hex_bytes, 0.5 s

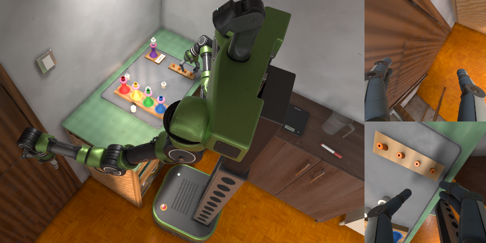R 158 1229 1181, -1 100 -1, 100 1 1, 56, tips 0 -37 146, 12 36 147, -12 36 147. L -551 1180 499, -47 88 9, 86 48 -17, 126, tips 0 75 145, 12 -74 147, -12 -74 147. Base. Camera 1325, 8 84 54, 100 -9 0

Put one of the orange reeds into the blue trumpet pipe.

8E388591C7F77F68938DF8008008008008008008008008008058007FE800800800000800800800800800800800800800800800800
